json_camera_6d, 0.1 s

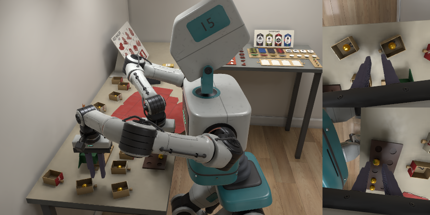R -4 172 1263, 7 70 71, -99 -5 14, 31. L -237 249 1153, 3 86 51, -100 0 6, 28. Base. Camera 1649, -3 -86 -50
{"right": {"position": [-0.004, 0.172, 1.263], "rotation": [-0.132, 0.709, -0.693, -0.989, -0.047, 0.141], "gripper": 0.031}, "left": {"position": [-0.237, 0.249, 1.153], "rotation": [-0.053, 0.512, -0.858, -0.998, 0.001, 0.062], "gripper": 0.028}, "base": [0.000, 0.000, 0.000]}

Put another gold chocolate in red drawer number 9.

{"right": {"position": [-0.004, 0.175, 1.267], "rotation": [-0.131, 0.707, -0.695, -0.989, -0.046, 0.140], "gripper": 0.031}, "left": {"position": [-0.237, 0.249, 1.153], "rotation": [-0.053, 0.511, -0.858, -0.998, 0.001, 0.062], "gripper": 0.028}, "base": [0.000, 0.000, 0.000]}
